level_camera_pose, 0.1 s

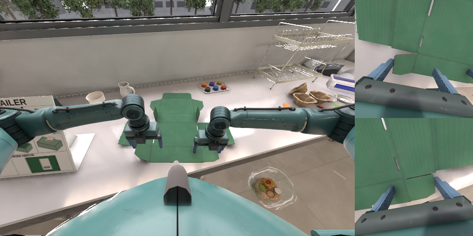R 133 481 267, -3 100 1, 100 3 0, 101. L -125 436 266, 2 100 -1, 100 -2 0, 102. Base. Head 0 46. Camera 1325, 0 72 70, 100 0 0
R533620317497600501600503500101 L469609317502600499600498500102 B500500500 E500500

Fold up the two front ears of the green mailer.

R532622317495600501600505500100 L470608317505600499600495499100
